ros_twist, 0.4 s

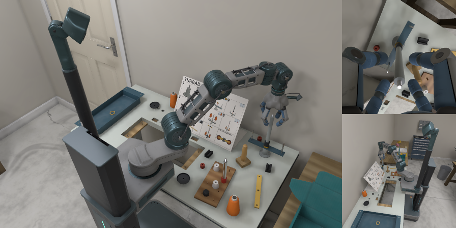R 596 -352 248, -1 -1 -100, -97 24 1, 59, tips 0 -40 157, 38 0 157, 0 38 158, -38 0 157. Base. Camera -483 -707 1206, 56 52 -65, 64 -76 -7

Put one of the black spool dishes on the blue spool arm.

twist: {linear: {x: 0.008, y: 0.001, z: 0.102}, angular: {x: 0.01, y: -0.02, z: 0.00}}
gripper: {position: 0.084}
thumb: {thumb_x: 0.000, thumb_y: 0.003, thumb_z: 0.001}
index: {index_x: 0.000, index_y: 0.000, index_z: 0.000}
middle: {middle_x: 0.000, middle_y: 0.000, middle_z: 0.000}
ring: {ring_x: 0.000, ring_y: 0.000, ring_z: 0.000}
cmd_vel: {linear: {x: 0.000, y: 0.000}, angular: {z: 0.000}}
